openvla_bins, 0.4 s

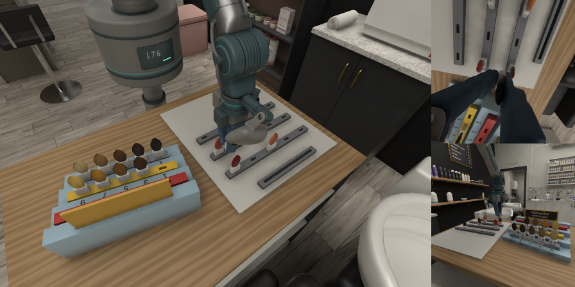R 40 6 573, -1 65 76, 52 65 -55, 11. Base. Camera 551, 2 -65 -76

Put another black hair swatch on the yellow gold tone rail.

59 142 117 129 137 143 23 128 128 128
